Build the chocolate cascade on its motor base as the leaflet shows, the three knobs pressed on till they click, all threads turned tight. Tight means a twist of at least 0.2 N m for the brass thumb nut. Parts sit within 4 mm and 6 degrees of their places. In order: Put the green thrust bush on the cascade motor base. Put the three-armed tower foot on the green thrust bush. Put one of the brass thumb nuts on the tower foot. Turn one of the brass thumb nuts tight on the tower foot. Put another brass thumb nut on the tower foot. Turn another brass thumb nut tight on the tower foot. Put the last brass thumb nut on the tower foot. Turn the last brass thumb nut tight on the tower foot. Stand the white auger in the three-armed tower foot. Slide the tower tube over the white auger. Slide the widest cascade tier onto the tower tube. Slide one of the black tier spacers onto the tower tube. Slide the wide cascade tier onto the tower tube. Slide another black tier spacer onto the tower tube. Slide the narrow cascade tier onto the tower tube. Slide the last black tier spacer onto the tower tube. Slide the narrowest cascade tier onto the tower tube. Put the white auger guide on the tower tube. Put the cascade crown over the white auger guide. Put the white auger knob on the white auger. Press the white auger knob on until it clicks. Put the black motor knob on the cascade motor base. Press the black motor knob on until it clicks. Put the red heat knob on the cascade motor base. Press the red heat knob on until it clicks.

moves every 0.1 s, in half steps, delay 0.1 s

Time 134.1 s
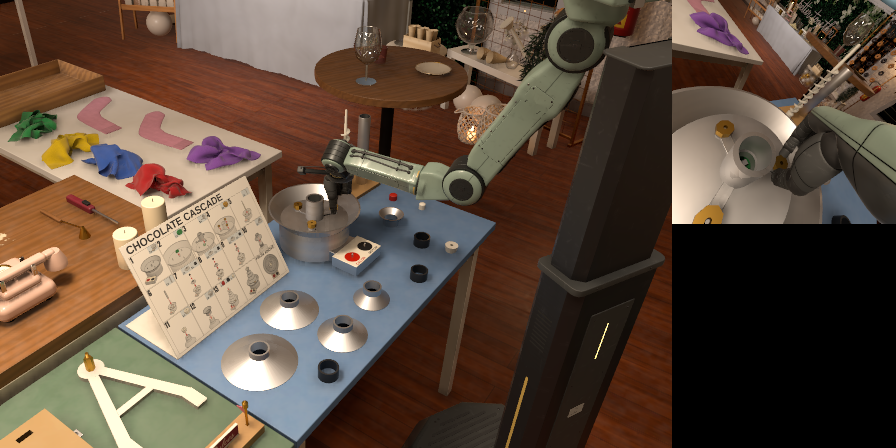C534 R505745641501600501511499599009t519537649i521575650m508554576r487551567e583683573

Rt502509498i501492498r500501500
Rt500503499i500497499r500501500
Rt500499500i500501500r500499500
Rr500499500
Rt500499500i500501500
Ri500501500
Rt500497500i499503500
Rt500495500i499504500m500498503r500499504
Rt501496500m500499505r500499506
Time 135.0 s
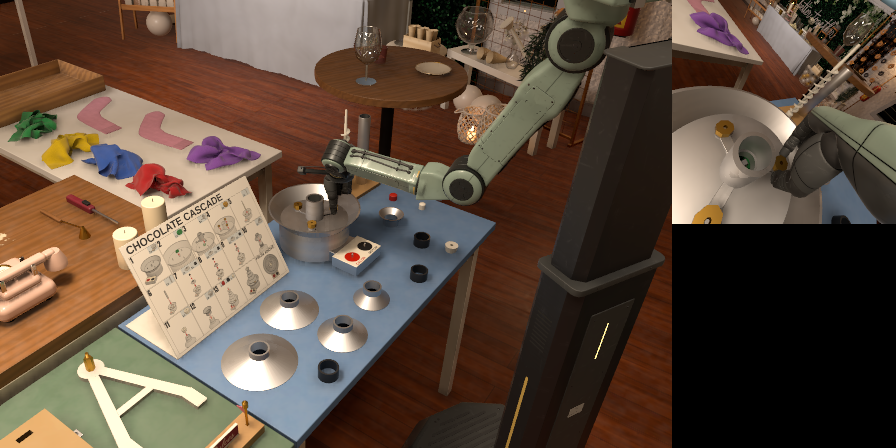C534 R505745641501600501511499599014t518533649i520579650m508554576r487551567e583683573

Rt501499500i500501500m500499509r500497508
R500500500499498502500m500500508r500499507
R502500501499490512500r500500506
R504500501499482519500m499500503
R507500500499478523500m499500503r500500502
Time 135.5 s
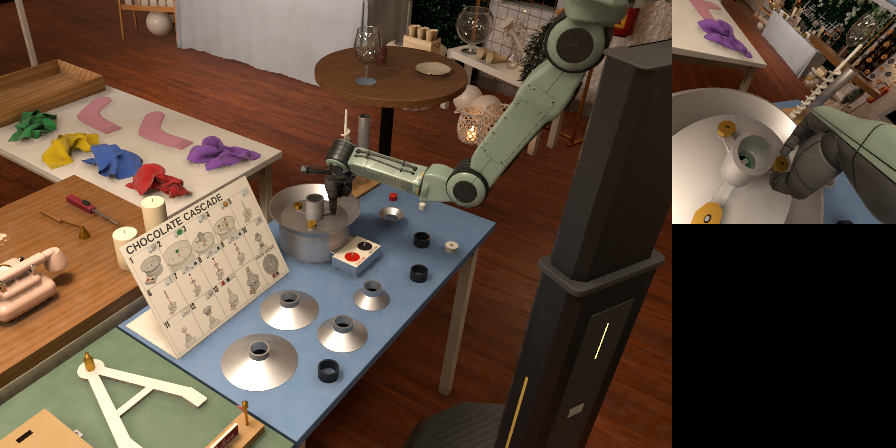C534 R505745641494600500504501600017t519531649i520581650m508552586r487549579e589685572

R502500501500478524500
R487500498502486516500m500500502
R473500494
R479500481
R500502471
